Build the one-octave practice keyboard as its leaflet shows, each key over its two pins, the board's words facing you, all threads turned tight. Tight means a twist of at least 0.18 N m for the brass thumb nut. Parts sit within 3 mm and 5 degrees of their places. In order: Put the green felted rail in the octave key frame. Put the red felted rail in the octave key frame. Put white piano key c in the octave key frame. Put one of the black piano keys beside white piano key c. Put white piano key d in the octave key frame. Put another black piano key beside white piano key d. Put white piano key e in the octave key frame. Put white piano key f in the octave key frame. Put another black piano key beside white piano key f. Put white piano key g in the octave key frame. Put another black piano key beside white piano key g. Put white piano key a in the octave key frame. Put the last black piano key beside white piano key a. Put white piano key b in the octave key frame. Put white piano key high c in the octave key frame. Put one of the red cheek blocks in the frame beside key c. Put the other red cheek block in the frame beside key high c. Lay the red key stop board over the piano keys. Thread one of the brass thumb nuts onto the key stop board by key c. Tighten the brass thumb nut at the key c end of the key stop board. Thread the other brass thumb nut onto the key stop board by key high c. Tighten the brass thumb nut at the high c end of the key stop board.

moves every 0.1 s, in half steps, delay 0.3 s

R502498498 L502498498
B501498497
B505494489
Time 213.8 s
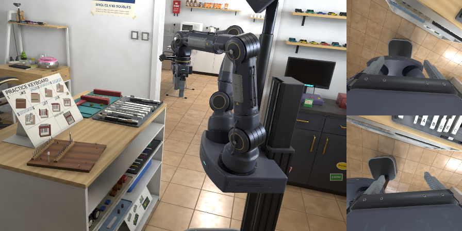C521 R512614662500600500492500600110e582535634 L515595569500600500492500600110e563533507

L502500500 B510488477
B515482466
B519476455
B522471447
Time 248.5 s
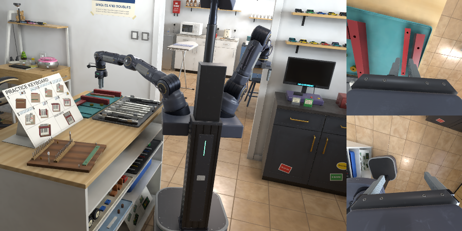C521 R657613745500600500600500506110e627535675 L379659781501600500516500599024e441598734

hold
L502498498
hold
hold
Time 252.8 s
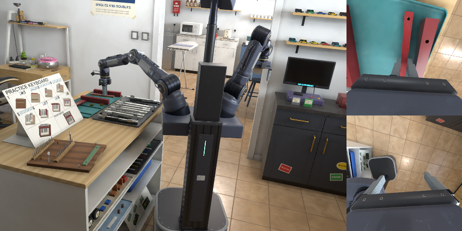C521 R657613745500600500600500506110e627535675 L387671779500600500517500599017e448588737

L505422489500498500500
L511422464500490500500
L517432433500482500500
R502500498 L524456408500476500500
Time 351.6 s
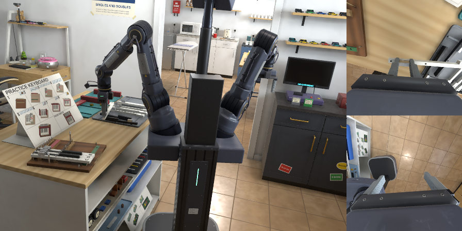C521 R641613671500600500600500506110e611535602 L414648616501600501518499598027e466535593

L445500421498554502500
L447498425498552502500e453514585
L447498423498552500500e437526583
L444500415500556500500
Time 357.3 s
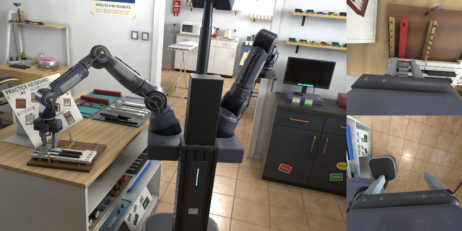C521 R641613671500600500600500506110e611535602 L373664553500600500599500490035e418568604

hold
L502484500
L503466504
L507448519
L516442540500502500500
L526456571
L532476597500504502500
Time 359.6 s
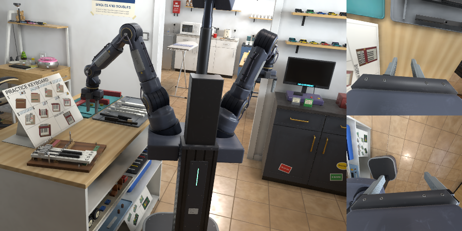C521 R641614671500600500600500506110e611535602 L401652644497600499597503477038e454540620

L534504600500504502500
L530508587500504502500
L520520560
L513530535502502500500
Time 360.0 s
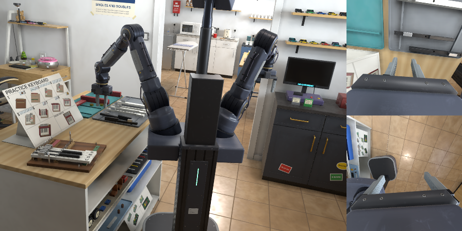C521 R641614671500600500600500506110e611535602 L408652668496600499597503475038e454542631

L506530515
L500522502
L500516498
L500512498
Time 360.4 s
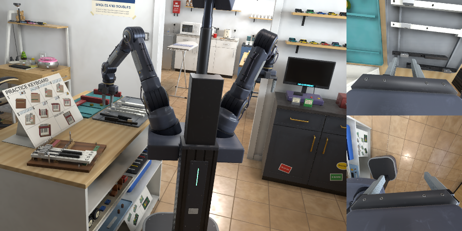C521 R641614671500600500600500506110e611535602 L412657680496600499596504473038e454546640

hold
hold
hold
hold
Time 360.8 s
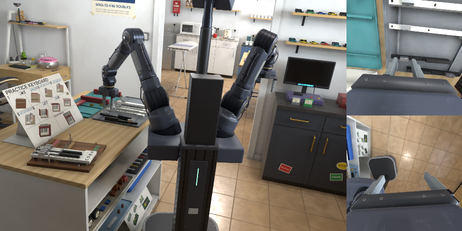C521 R641614671500600500600500506110e611535602 L412661681496600500596504473038e453547641

hold
L499500494
hold
hold
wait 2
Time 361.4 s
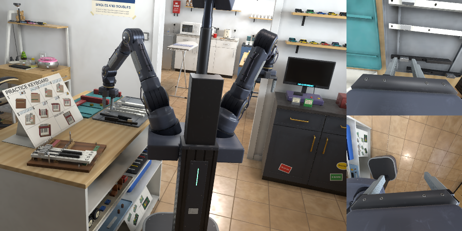C521 R641614671500600500600500506110e611535602 L412661680496600500596504473038e453547641

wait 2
L500510498
L499520496502500500500
L499526496
L499526496
L500524498
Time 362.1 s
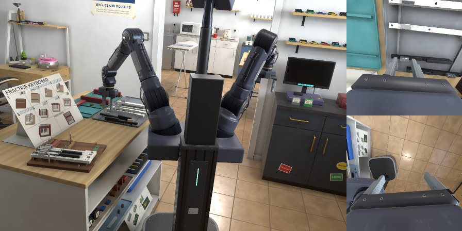C521 R641614671500600500600500506110e611535602 L412664680496600500596504473038e452548642

L500518498502500500500
L500508500
hold
hold
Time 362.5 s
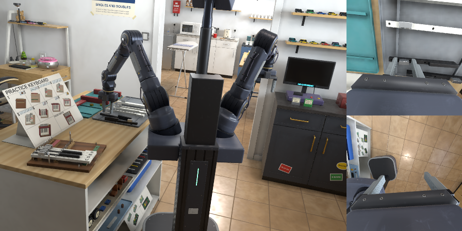C521 R641614671500600500600500506110e611535602 L412668680496600500596504473038e450550644

L500498498500500500462
hold
hold
hold
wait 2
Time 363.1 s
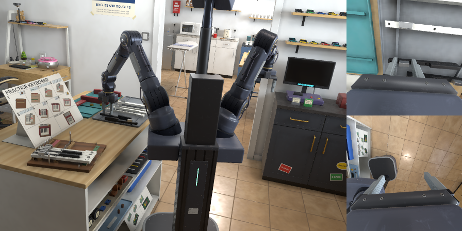C521 R641614671500600500600500506110e611535602 L412669680496600501596504473034e450550645

hold
hold
L500482498
L500460498
L499434496
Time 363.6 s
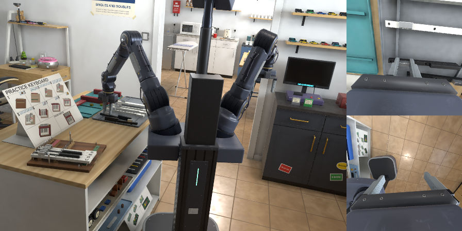C521 R641614671500600500600500506110e611535602 L412669680496600501596504473027e450550645

L499416490
L491418463
L479432432500496500500
L471458405500494498500
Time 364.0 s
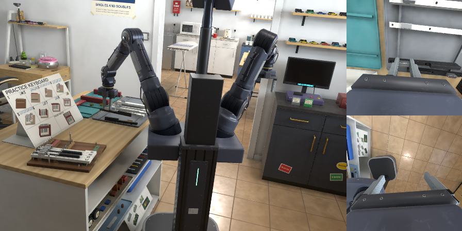C521 R641614671500600500600500506110e611535602 L411656679496600501596504473027e454545637

L464482388
L461494382498496498500
L461498380498494498500
L463498378500494498500
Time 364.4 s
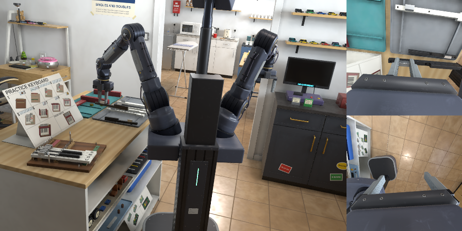C521 R641614671500600500600500506110e611535602 L406647661497600501597504475027e455539621

L461498378500494500500
L461498380500494500500
L463500380
L461498382498496498500
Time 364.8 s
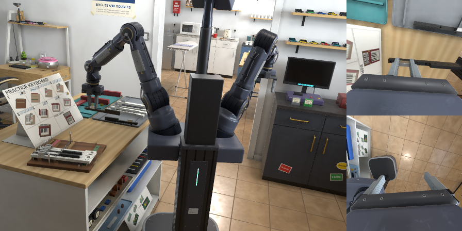C521 R641613671500600500600500506110e611535602 L397646634497600501598503479027e455538612

L461498378498494498500
L461500378500494498500
L461500382500496500500e453528523
L461498382498496500500
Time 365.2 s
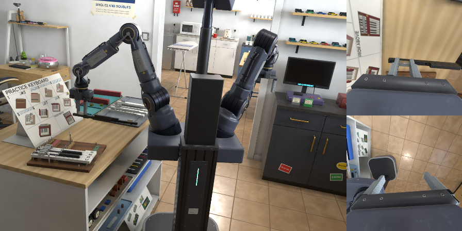C521 R641614671500600500600500506110e611535602 L389646608499600500599501483027e452540613

L464498384498496500500
L463500382500494500500
L463500382500494498500
L467504395
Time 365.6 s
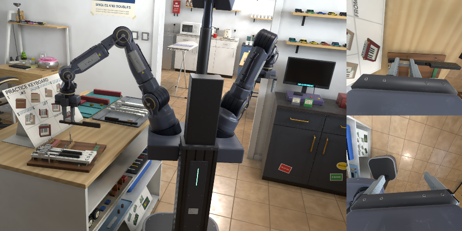C521 R641613671500600500600500506110e611535602 L380646580499600500599501487027e440547616

L474512415498496500500
L482524440
L489532467
L496532486
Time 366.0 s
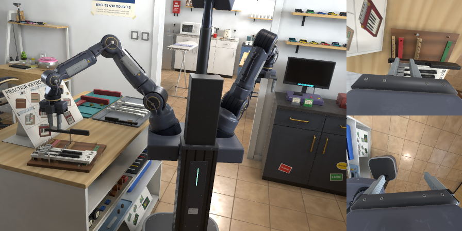C521 R641613671500600500600500506110e611535602 L374648560500600500600500490027e426558610

L501526496
L502518500
L502514500
hold
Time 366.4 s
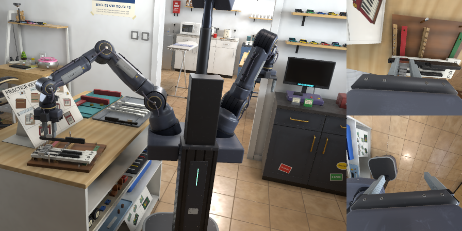C521 R641613671500600500600500506110e611535602 L373655556500600500600500491027e422563607

hold
hold
hold
hold
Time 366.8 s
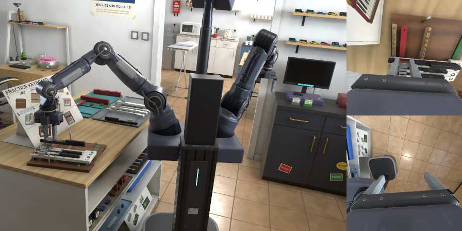C521 R641613671500600500600500506110e611535602 L373657556500600500600500491027e421564607

L502498502
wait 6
L502502500
L502506500
L502508500
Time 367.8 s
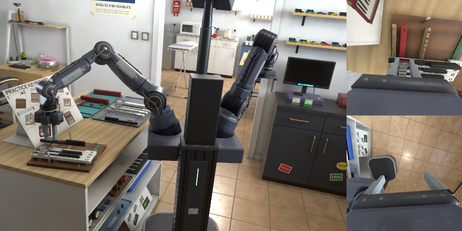C521 R641613671500600500600500506110e611535602 L373657556500600500600500491027e421564607

L502510500498500500500
L502510500
L500510500e493510507
L500508500
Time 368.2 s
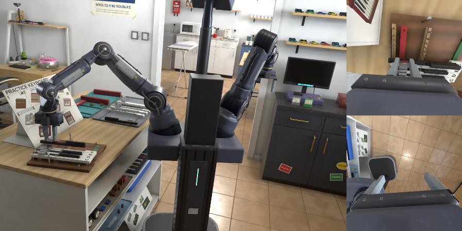C521 R641613671500600500600500506110e611535602 L373659556500600499600500491027e421564607

L502510500
L502510500
L500510500
L500510500
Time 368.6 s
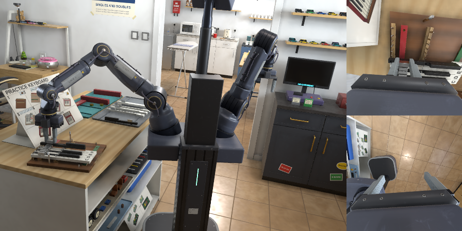C521 R641613671500600500600500506110e611535602 L373662556500600499600500491027e419566608

L502508500
L502508500500502500500
L502510500
hold
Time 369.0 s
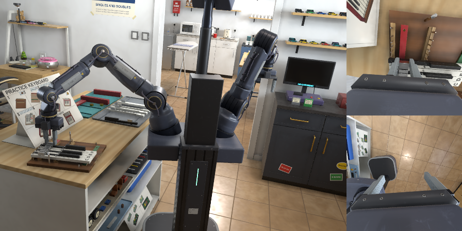C521 R641613671500600500600500506110e611535602 L373664556500600499600500491027e419567608

L502498500
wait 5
L502498500500500500510
L502498500500500500508
hold
hold
hold
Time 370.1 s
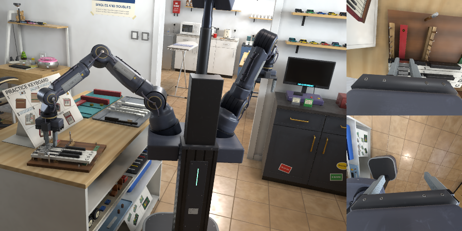C521 R641613671500600500600500506110e611535602 L373665556500600499599500490027e418568608

hold
L500482500
L503464504
L509450519
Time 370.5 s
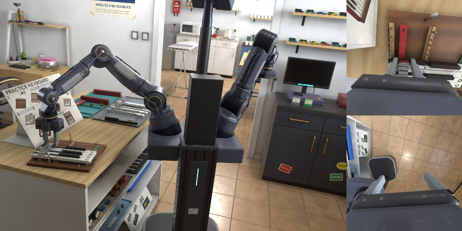C521 R641613671500600500600500506110e611535602 L373665556500600499599500490035e418568608

L516442542
L524456573500502500500
L532476599500504500500
L536490612
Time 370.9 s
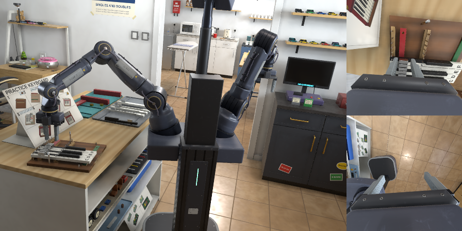C521 R641613671500600500600500506110e611535602 L374655560500600499599500490035e424561610

L538496614500502500500
L536500612500504498500e554462523
L536498616e553466517
L536498612500502500500e547472508
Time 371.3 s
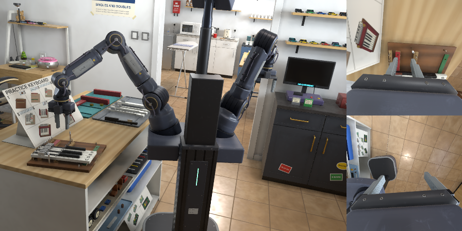C521 R641613671500600500600500506110e611535602 L382652586499600498599500487035e437549617

L538500614502504500500e543476504
L536500614
L536498616500502500500
L536498614500502500500
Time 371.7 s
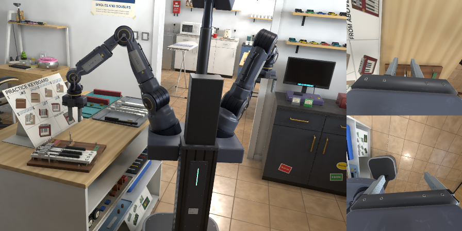C521 R641614671500600500600500506110e611535602 L389652608500600498599500485035e448543620

L536498612500504500503
L536500612
L536500612502502500500
L536500614502504500500
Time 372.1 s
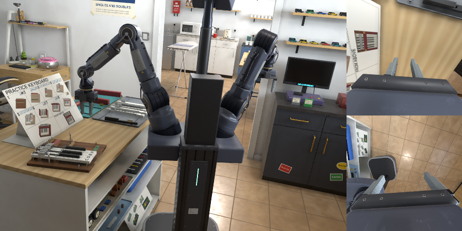C521 R641614671500600500600500506110e611535602 L396652633499600498599500483035e453540622

L536498614
L538498614500504498500e516514560
L538498612
L536500612502502500500
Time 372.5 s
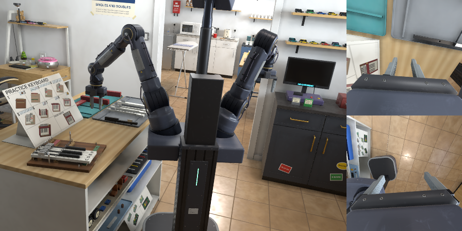C521 R641614671500600500600500506110e611535602 L403652659499600498598501481038e455542630

L536500614502502500500
L536498612500504500500
L536498614
L536500612502504500500
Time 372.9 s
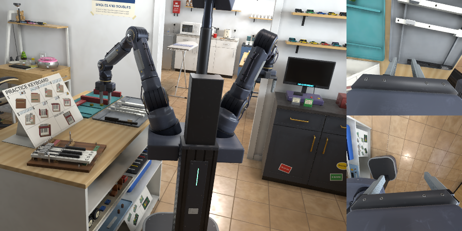C521 R641614671500600500600500506110e611535602 L411652683500600498598500479038e459546644

L533500608e521540564
L532502603502504500500
L528508589
L521520564
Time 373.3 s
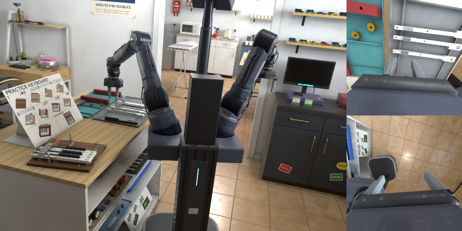C521 R641614671500600500600500506110e611535602 L418652708500600498597500477038e463554658

L511530539
L504530518
L503524504
L500516498
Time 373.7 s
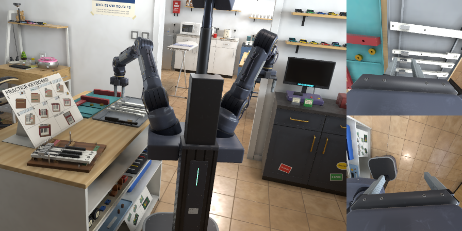C521 R641614671500600500600500506110e611535602 L423656723500600498597500475038e464562667

L499512496
L500506498
hold
hold
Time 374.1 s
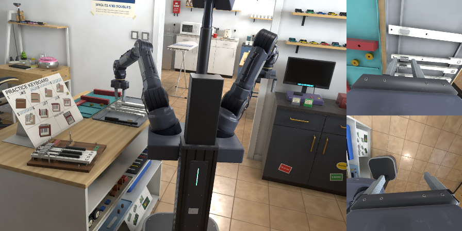C521 R641614671500600500600500506110e611535602 L423661724500600498597500475038e464564669

hold
hold
hold
L497500496
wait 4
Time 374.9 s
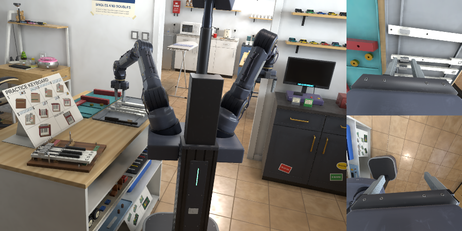C521 R641614671500600500600500506110e611535602 L423661724500600498597500475038e464564669

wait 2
L501508496
L503520494502502500500
L503526494
L501526496502500500500
L502524498
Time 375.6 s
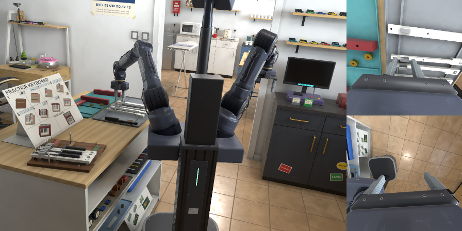C521 R641614671500600500600500506110e611535602 L423663723500600499597500475038e463565669

L500518498
L500510498
hold
hold
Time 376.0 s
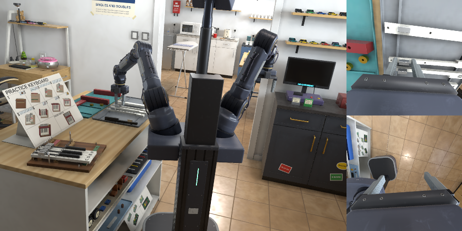C521 R641614671500600500600500506110e611535602 L423668723500600499597500475038e463567670

hold
L500498498500500500462
hold
hold
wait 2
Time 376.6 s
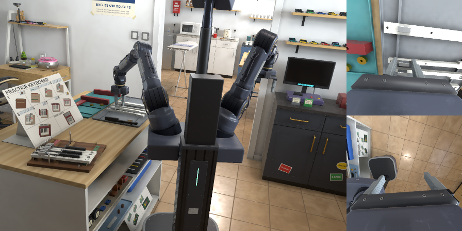C521 R641614671500600500600500506110e611535602 L423669723500600499597500475028e462567671

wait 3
L500482498
L500460498
L499434494
L498418486
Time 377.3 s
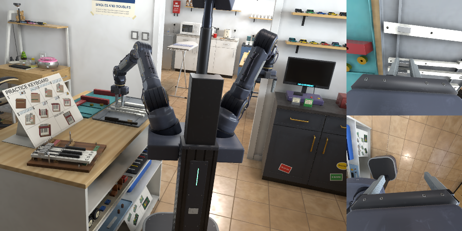C521 R641614671500600500600500506110e611535602 L423668723500600499597500475027e463566670

L488422457e508452458
L477440424500498500500
L470464399500496500500
L464484386
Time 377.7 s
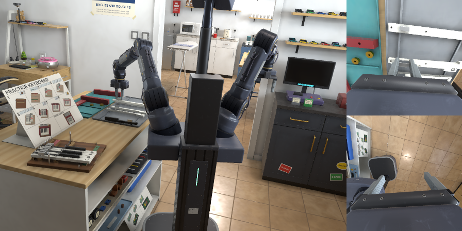C521 R641614671500600500600500506110e611535602 L422653719500600500597500475027e464558663

L463496382498496498500
L464498384
L461498380500496500500
L463498382500496500500
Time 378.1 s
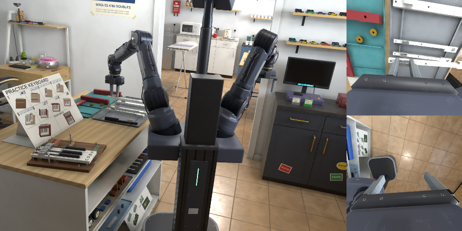C521 R641614671500600500600500506110e611535602 L415648696500600500597500477027e461547648

L463498378
L463498380500496500500e488484445
L463498382e491488449
L463498382498496500500
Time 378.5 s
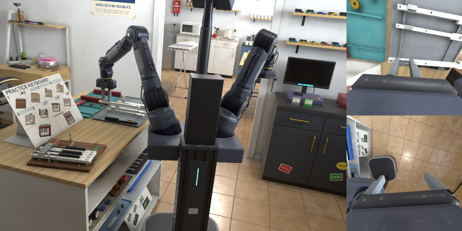C521 R641614671500600500600500506110e611535602 L407648670500600500598500479027e457542633

L461498380498496500500
L463500382
L463500380500496500500
L464498386
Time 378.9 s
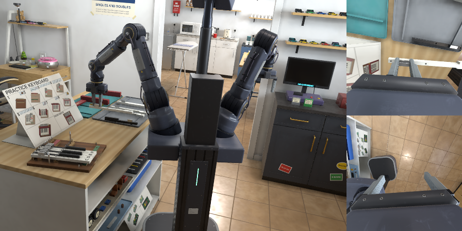C521 R641614671500600500600500506110e611535602 L400648648500600500598500482027e455539622

L464498384500496500500
L463498382
L461498380498496500500
L461498382498496500500
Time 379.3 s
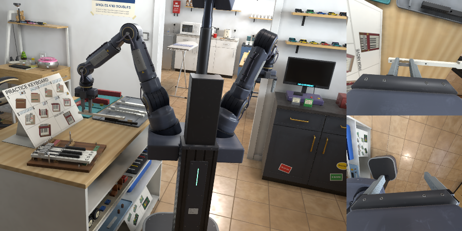C521 R641613671500600500600500506110e611535602 L392648622500600500599500484027e452540618

L464500384500496500500
L463500382
L463500382500498500500
L466500386498496500500e435550485
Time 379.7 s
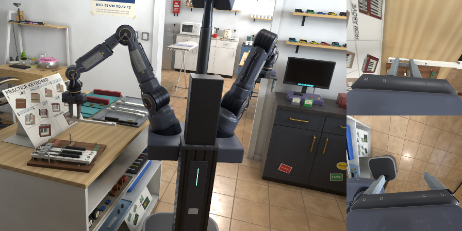C521 R641613671500600500600500506110e611535602 L384648594500600500599500488027e443545619

L469502395498496500500e440550478
L473506409e448548471
L481516434500498500500
L488526457
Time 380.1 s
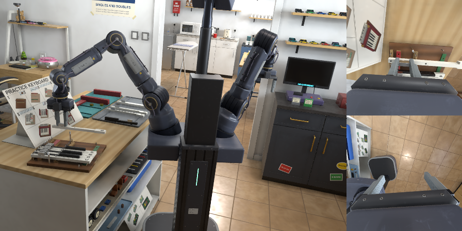C521 R641613671500600500600500506110e611535602 L377648572500600500599500490027e429555615

L495528480
L499524494
L502518500
L502512500
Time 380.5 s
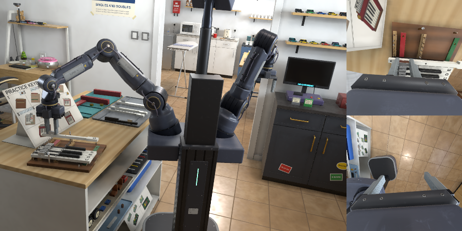C521 R641613671500600500600500506110e611535602 L373653559501600500600499491027e422563610

L502506500
hold
hold
hold
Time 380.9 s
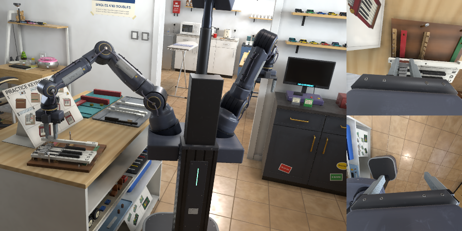C521 R641613671500600500600500506110e611535602 L373657559500600500600500491027e421564610

hold
hold
L502498502
hold
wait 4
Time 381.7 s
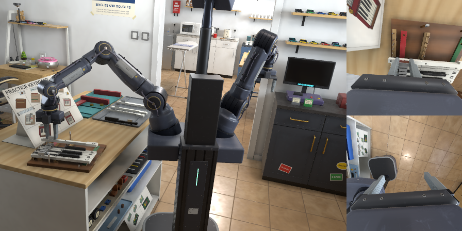C521 R641613671500600500600500506110e611535602 L373657559500600500600500491027e421564610

hold
L502500500
L502504500
L504508499
L504510499
L502510500
L502510500
L502510500
